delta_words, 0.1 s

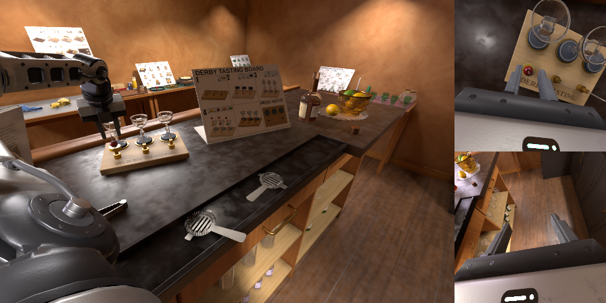R 519 136 65, 55 53 65, 76 0 -64, 76. L -368 268 583, -17 94 29, 85 0 52, 31. Base. Head 48 30. Camera 382, 0 50 87, 100 0 0

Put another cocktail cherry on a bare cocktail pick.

R right 0 L right 20 up 30 near 12 tipaway 1 cw 4 B500500500 E499500
